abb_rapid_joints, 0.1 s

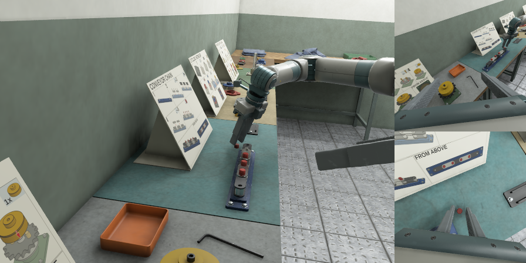R joints 82 55 -87 120 -115 92 98, 586 -331 31, 27 -18 -95, -56 -83 0, 34. L joints 75 127 -64 138 135 -33 140, 384 433 305, 77 -46 -44, -56 -82 -12, 128. Torso joints 655. Base. Camera 512 939 488, 17 -93 -32, -98 -19 6
T_ROB_R: MoveAbsJ [81.7,55.3,-86.5,119.7,-114.7,92.1,97.7], vmax, fine, tool0;
T_ROB_R: g_MoveTo 34.1;
T_ROB_L: MoveAbsJ [74.8,126.8,-63.5,138.0,135.3,-33.1,139.6], vmax, fine, tool0;
T_ROB_L: g_MoveTo 128.0;
Set_torso [655.4];
Set_base [0.0,0.0,0.0];

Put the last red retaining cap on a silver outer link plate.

T_ROB_R: MoveAbsJ [80.2,55.3,-87.0,119.7,-116.6,90.9,98.2], vmax, fine, tool0;
Set_base [0.2,-0.2,0.0];
